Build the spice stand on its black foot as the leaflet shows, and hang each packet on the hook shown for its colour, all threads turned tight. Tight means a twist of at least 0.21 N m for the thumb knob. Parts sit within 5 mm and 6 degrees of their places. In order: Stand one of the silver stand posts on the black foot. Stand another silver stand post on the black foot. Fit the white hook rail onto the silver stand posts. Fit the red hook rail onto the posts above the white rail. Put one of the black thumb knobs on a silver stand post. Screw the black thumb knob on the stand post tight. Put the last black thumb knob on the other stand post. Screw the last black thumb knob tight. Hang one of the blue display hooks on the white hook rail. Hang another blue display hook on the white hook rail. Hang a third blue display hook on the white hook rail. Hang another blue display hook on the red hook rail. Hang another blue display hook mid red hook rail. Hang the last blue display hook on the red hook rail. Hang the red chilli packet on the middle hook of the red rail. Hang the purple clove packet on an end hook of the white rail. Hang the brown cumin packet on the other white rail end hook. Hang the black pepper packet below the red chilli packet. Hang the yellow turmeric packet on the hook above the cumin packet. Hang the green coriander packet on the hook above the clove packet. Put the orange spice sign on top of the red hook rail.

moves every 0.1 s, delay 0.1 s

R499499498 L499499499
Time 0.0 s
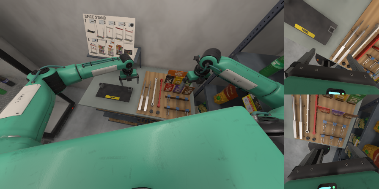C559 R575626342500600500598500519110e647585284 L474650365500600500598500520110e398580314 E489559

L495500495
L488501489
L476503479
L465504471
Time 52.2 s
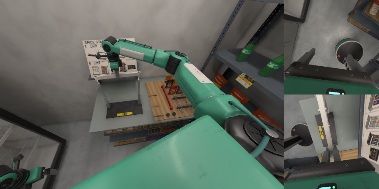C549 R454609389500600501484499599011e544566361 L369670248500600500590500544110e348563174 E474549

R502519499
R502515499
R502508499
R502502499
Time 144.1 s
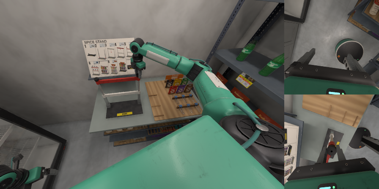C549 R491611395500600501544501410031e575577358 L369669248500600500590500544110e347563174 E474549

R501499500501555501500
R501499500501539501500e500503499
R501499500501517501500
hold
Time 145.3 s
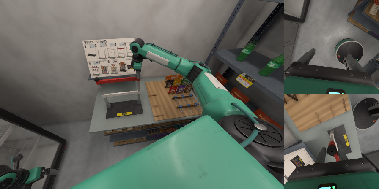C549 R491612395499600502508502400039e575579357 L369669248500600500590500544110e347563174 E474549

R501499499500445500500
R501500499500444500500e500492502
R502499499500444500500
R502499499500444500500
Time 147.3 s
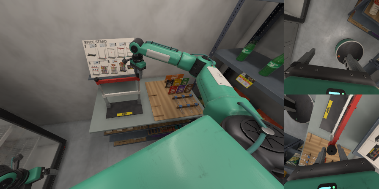C549 R491612394501600501418500557039e577569359 L369669248500600500590500544110e347563174 E474549

R502499500500444500500
R501499500500444500500e499494501
R501499500500443500500
R501499499500443500500
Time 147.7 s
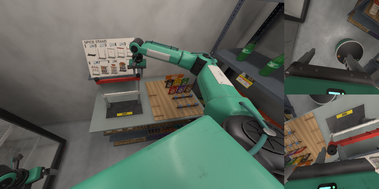C549 R491612395501600502402501480039e577566359 L369669248500600500590500544110e347563173 E474549

R501499499500444500500
R501499499500453500500
R502499499500473500500
hold
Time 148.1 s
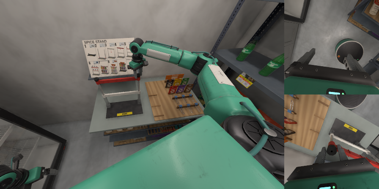C549 R491612395501600502433502426039e578566359 L369669248500600500590500544110e347563173 E474549

R502499499500499501500
R501499499500500501461
hold
hold
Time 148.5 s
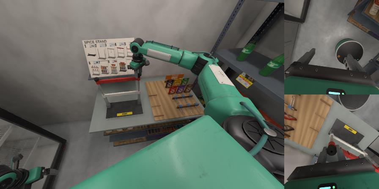C549 R491611395500600502434501425031e578566359 L369669248500600500590500544110e347563173 E474549

hold
R501500500500509500500
R501500499500529500500e497498501
R502500499500547500500
R502500499500555500500
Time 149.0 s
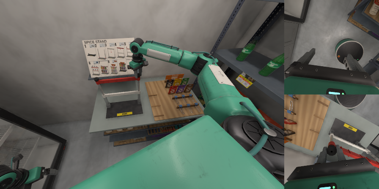C549 R491611395500600502417501445031e578566359 L369669248500600500590500544110e347563174 E474549

R502500500500556500500
R502500500500556500500
R502500500500556500500
R502500499500557500500e498503500
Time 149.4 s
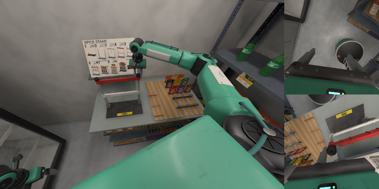C549 R491611395501600501402501522031e577568359 L369669248500600500590500544110e347563174 E474549

R502500499500557500500
R502500499500556500500
R502500499500556500500
R502500499500556500500e498503500
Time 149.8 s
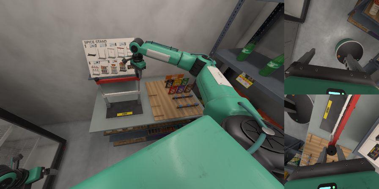C549 R491612395501600500440500580031e577569359 L369669248500600500590500544110e347563174 E474549

R502500499500556500500
R502500500500556500500
R501500500500556500500
R501500499500557500500e498503500
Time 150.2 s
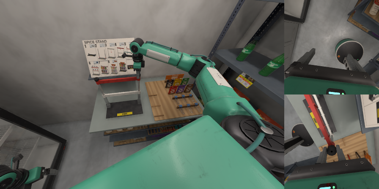C549 R491612395500600500526500597031e576572359 L369669248500600500590500544110e347563174 E474549

R501500499500557500500
R502500499500556500500
R502500499500556500500
R501500499500556500500
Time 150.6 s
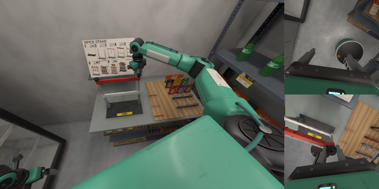C549 R491612395500600500583501556031e576573358 L369669248500600500590500544110e347563174 E474549

R501500499500556500500e498503500
R501500499500556500500
R502500500500557500500
R501500500500556500500
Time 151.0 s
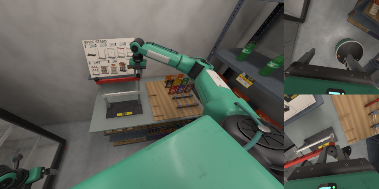C549 R491612395499600500595501469031e576575358 L369669248500600500590500544110e347563174 E474549

R501500500501556500500
R501500499501556500500e497503500
R501500499500557501500
R501500500500557501500
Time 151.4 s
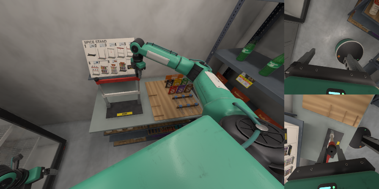C549 R491612395499600501544502410031e576577358 L369669248500600500590500544110e347563174 E474549

R501500500500548500500
R501500500501527500500
R501500499501509500500
hold
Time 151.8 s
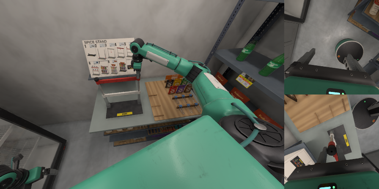C549 R491612395500600502491502400031e575580357 L369669248500600500590500544110e347563174 E474549

hold
R501500500501500500510
R501500500501500500508
hold
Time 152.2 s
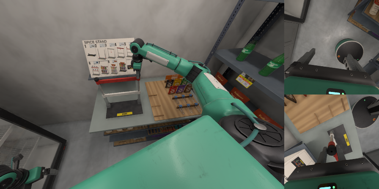C549 R491612395500600502490502401041e575580357 L369669248500600500590500544110e347563174 E474549

hold
R502498499500491500500
R502498499500471500500
R501499499500453500500e502493501
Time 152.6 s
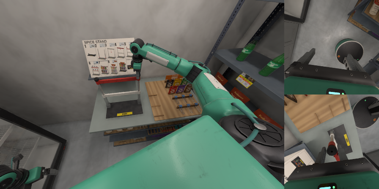C549 R491612395500600502495502400039e575579357 L369669248500600500590500544110e347563173 E474549

R501500499500446500500
R502500499500445500500
R502499499500444500500
R502499499501444499500e500491502
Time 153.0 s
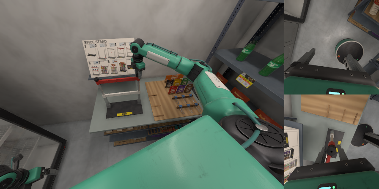C549 R491612395499600502569502428039e576577357 L369669248500600500590500544110e347563174 E474549

R501499499501444499500
R501499499500445500500
R501499499500445500500
R502500500500445499500
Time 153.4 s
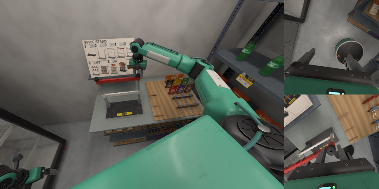C549 R491612395499600501600501499039e577574358 L369669248500600500590500544110e347563174 E474549

R501500499500444499500e499494501
R501499499500444500500
R502499499500444500500
R502500499501444500500
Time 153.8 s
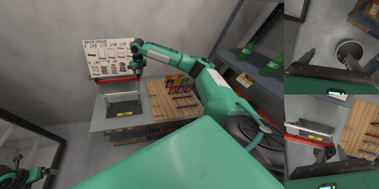C549 R491612395499600501570500571039e577572358 L369669248500600500590500544110e347563174 E474549

R501499499501444500500e500493501
R501499499501445499500
R501499499500445499500
R501499499500444499500
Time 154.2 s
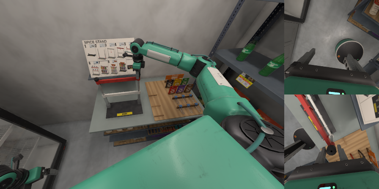C549 R491612395500600501498499600039e577570358 L369669248500600500590500544110e347563174 E474549

R502499500500444500500
R502499499501445500500e499496501
R502500499501445500500
R501499499500453500500
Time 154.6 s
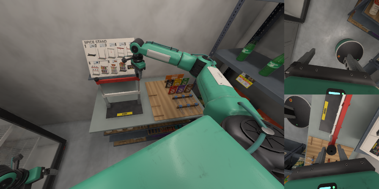C549 R491612394500600501427499568039e577569358 L369669248500600500590500544110e347563173 E474549

R501499500500473500500
hold
hold
R502499499500500500461
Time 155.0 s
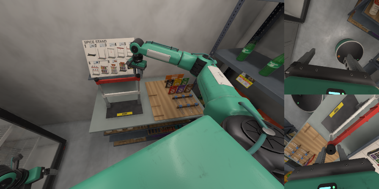C549 R491612395500600502408500540039e577568359 L369669248500600500590500544110e347563173 E474549

hold
hold
hold
R500499497500508500500
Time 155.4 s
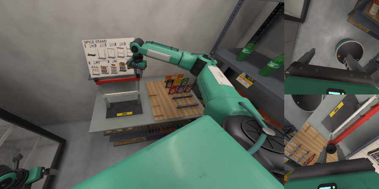C549 R491612395500600502408500540031e577568358 L369669248500600499590500544110e347563173 E474549

R500499497500527501500e497499501
R500499498500544501500
R500499498500552501500
R499499498500554501500
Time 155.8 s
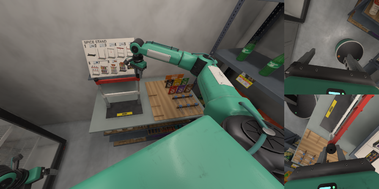C549 R491612395500600501433499574031e577569358 L369669248500600500590500544110e347563173 E474549

R498499499500554501500
R498499499500554501500e498503500
R498500499500553501500
R498500499500553501500
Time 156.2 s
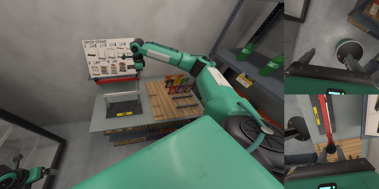C549 R491612395500600501494499600031e577570358 L368669248500600500590500544110e347563174 E474549

R498500499501554501500
R498499499501554501500
R498499499501553501500e498503500
R499499500501554501500
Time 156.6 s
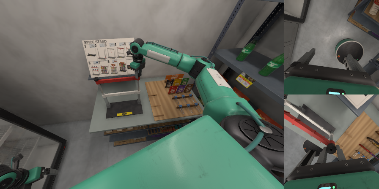C549 R491612395500600500564500577031e576572358 L369669248500600500590500544110e347563174 E474549

R500499501501555501500
R499500503501550501500
R500500504501537501500
R501500503501525501500
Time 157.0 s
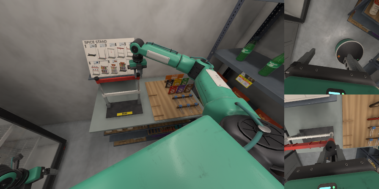C549 R491612394500600500600500508028e576575359 L369669249500600500590500544110e347563174 E474549

R503500503501520501500e501499500
R503501503501519501500
R503500503501516501500
R502501502501509500500
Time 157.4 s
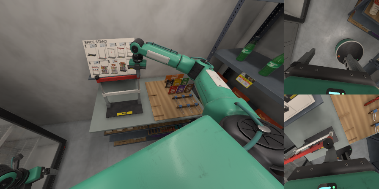C549 R491612395499600501599501484000e576574359 L369669249500600500590500544110e347563174 E474549

hold
hold
R502500500500500500500
hold
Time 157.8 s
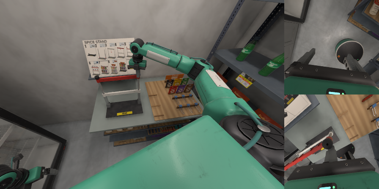C549 R491612394499600501597501477000e576575359 L369669249500600500590500544110e347563174 E474549

hold
hold
hold
R502500500
R503499498
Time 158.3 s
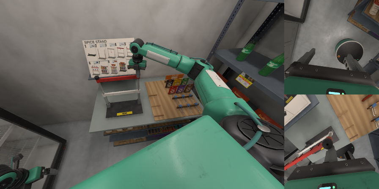C549 R491612393499600500597501477000e576575358 L369669249500600500590500544110e347563174 E474549

R503499496
R503499496
R503498496
R503498496
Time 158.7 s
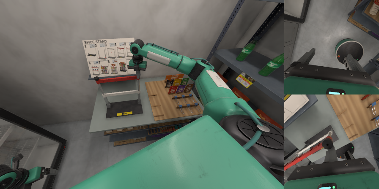C549 R491612391499600500597501477000e577575358 L369669249500600500590500544110e347563174 E474549

R503498496
R503498496
R503498496
R503497494500500500540
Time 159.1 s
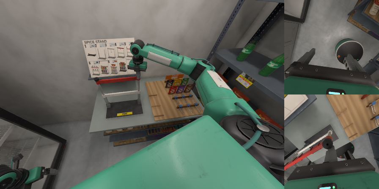C549 R491612389499600501597501477000e579575357 L369669248500600499590500544110e347563174 E474549

R503491494500500500540
R502486497500500500540
R500484506501500499523
R499486514
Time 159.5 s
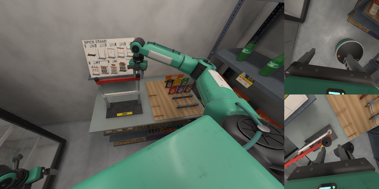C549 R491607389500600501597501477046e578573358 L369669248500600500590500544110e347563174 E474549

R499491518
R499496517500497500500
R500498510500479500500
R502499503500460501500e500494501
